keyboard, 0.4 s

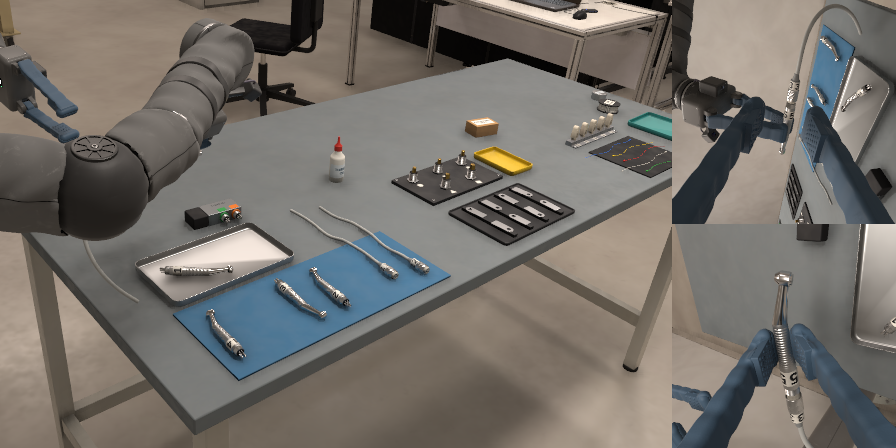R -234 492 1034, -39 82 43, 62 58 -54, 12. L -399 452 1052, 76 25 -60, -14 96 23, 34. Camera 678, 3 50 86, 100 -7 0

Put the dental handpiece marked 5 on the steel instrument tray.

R> d39 f36 w4 k11 e8 l6 x12
